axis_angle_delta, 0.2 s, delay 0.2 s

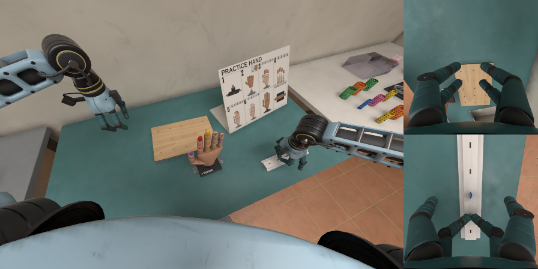R 399 -319 42, 11 -20 -97, -88 -47 0, 112, tips 19 -66 131, 19 66 131, -19 8 131, -19 -7 131. L 389 322 199, 0 0 -100, 95 31 0, 33, tips 19 24 131, 19 -25 131, -19 -24 131, -19 24 131. Base. Camera 123 7 566, 55 6 -83, 10 -99 0

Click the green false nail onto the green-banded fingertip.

right position: 0.0 0.0 0.4; thumb: 0.0 0.0 0.0; index: 0.0 0.0 0.0; middle: 0.0 -1.1 -0.5; ring: 0.0 1.0 -0.5
left position: 0.0 0.0 0.0; gripper: 3.3; index: 0.0 0.0 0.0; middle: 0.0 0.0 0.0; ring: 0.0 0.0 0.0
base: 0.0 0.0 0.0
